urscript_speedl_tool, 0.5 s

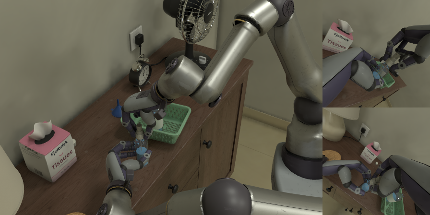R -74 724 777, -1 100 2, -90 -2 43, 16, tips 16 31 137, 24 65 138, 6 61 137, -11 28 71. L -74 784 772, 62 20 76, 77 5 -64, 31, tips 18 -26 137, 24 -74 139, 5 -74 138, -14 -72 134. Camera 933, -1 63 77, 100 2 0

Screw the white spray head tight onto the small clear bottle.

speedl(in_tool([-0.005, -0.006, 0.000, 0.01, 0.00, 1.70]), a=5) # right
rq_move(252) # right
set_thumb([0.000, 0.000, 0.000]) # right
set_index([0.000, 0.000, 0.000]) # right
set_middle([0.000, 0.000, 0.000]) # right
set_ring([0.000, 0.000, 0.000]) # right
speedl(in_tool([0.000, 0.000, 0.000, 0.00, 0.00, 0.00]), a=5) # left
rq_move(216) # left
set_thumb([0.000, 0.000, 0.000]) # left
set_index([0.000, 0.000, 0.000]) # left
set_middle([0.000, 0.000, 0.000]) # left
set_ring([0.000, 0.000, 0.000]) # left
